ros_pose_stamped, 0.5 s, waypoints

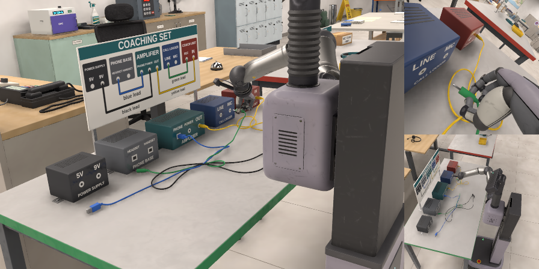R 498 -494 58, 26 0 -97, 0 -100 0, 0, tips 14 31 89, 16 48 91, 5 33 54, -8 34 52. Base. Camera -312 862 546, 56 -76 -34, -82 -57 -6
pose: {position: {x: 0.4977, y: -0.4943, z: 0.0579}, orientation: {x: -0.991, y: 0.001, z: -0.130, w: 0.002}}
gripper: {position: 0.0000}
thumb: {thumb_x: 0.0141, thumb_y: 0.0308, thumb_z: 0.0890}
index: {index_x: 0.0157, index_y: 0.0476, index_z: 0.0906}
middle: {middle_x: 0.0049, middle_y: 0.0334, middle_z: 0.0538}
ring: {ring_x: -0.0083, ring_y: 0.0337, ring_z: 0.0516}
base: {forward: 0.0000, left: 0.0000, turn_left: 0.000}

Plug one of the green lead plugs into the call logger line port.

pose: {position: {x: 0.5463, y: -0.4942, z: 0.0327}, orientation: {x: -0.991, y: 0.026, z: -0.132, w: -0.004}}
thumb: {thumb_x: 0.0193, thumb_y: 0.0569, thumb_z: 0.0678}
index: {index_x: 0.0225, index_y: 0.0213, index_z: 0.0663}
middle: {middle_x: 0.0049, middle_y: 0.0334, middle_z: 0.0537}
ring: {ring_x: -0.0083, ring_y: 0.0336, ring_z: 0.0518}
base: {forward: -0.0001, left: -0.0001, turn_left: 0.000}
